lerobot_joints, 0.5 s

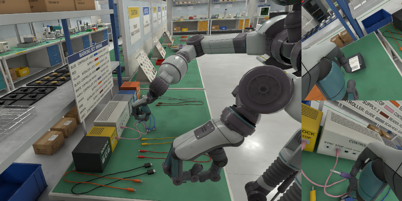R joints 100 45 -104 108 40 -76 101, 725 -190 78, 0 1 -100, 91 -42 0, 0, tips 24 47 133, 28 66 135, 9 55 79. L joints 119 106 -94 136 67 -68 44, 467 493 309, 0 1 -100, -98 -18 -1, 10, tips 24 -37 133, 26 -80 135, 9 -54 93. Torso joints 511. Base. Camera 495 863 675, 14 -90 -40, -99 -14 -5
{"right_j1.pos": 100.1, "right_j2.pos": 45.4, "right_j3.pos": -104.1, "right_j4.pos": 107.8, "right_j5.pos": 39.5, "right_j6.pos": -76.1, "right_j7.pos": 100.9, "right_grip.pos": 0, "right_thumb_x.pos": 24.0, "right_thumb_y.pos": 46.6, "right_thumb_z.pos": 132.6, "right_index_x.pos": 28.1, "right_index_y.pos": 66.5, "right_index_z.pos": 135.2, "right_middle_x.pos": 9.0, "right_middle_y.pos": 55.4, "right_middle_z.pos": 79.1, "left_j1.pos": 118.6, "left_j2.pos": 106.1, "left_j3.pos": -93.5, "left_j4.pos": 135.9, "left_j5.pos": 67.3, "left_j6.pos": -68.1, "left_j7.pos": 43.6, "left_grip.pos": 8, "left_thumb_x.pos": 24.0, "left_thumb_y.pos": -37.1, "left_thumb_z.pos": 132.9, "left_index_x.pos": 26.2, "left_index_y.pos": -79.8, "left_index_z.pos": 135.4, "left_middle_x.pos": 8.7, "left_middle_y.pos": -54.4, "left_middle_z.pos": 93.3, "t1.pos": 510.7, "forward.pos": 0.0, "left.pos": 0.0, "turn_left.pos": 0.0}

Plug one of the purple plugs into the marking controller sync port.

{"right_j1.pos": 97.5, "right_j2.pos": 34.2, "right_j3.pos": -99.8, "right_j4.pos": 102.2, "right_j5.pos": 51.0, "right_j6.pos": -102.6, "right_j7.pos": 133.0, "right_grip.pos": 0, "right_thumb_x.pos": 25.0, "right_thumb_y.pos": 51.4, "right_thumb_z.pos": 130.4, "right_index_x.pos": 29.0, "right_index_y.pos": 61.5, "right_index_z.pos": 132.2, "right_middle_x.pos": 9.0, "right_middle_y.pos": 55.3, "right_middle_z.pos": 79.7, "left_j1.pos": 118.6, "left_j2.pos": 106.1, "left_j3.pos": -93.5, "left_j4.pos": 135.9, "left_j5.pos": 67.4, "left_j6.pos": -68.1, "left_j7.pos": 43.6, "left_grip.pos": 8, "left_thumb_x.pos": 24.0, "left_thumb_y.pos": -36.9, "left_thumb_z.pos": 133.0, "left_index_x.pos": 26.2, "left_index_y.pos": -79.9, "left_index_z.pos": 135.4, "left_middle_x.pos": 8.7, "left_middle_y.pos": -54.4, "left_middle_z.pos": 93.4, "t1.pos": 510.4, "forward.pos": 0.1, "left.pos": 0.0, "turn_left.pos": 0.0}
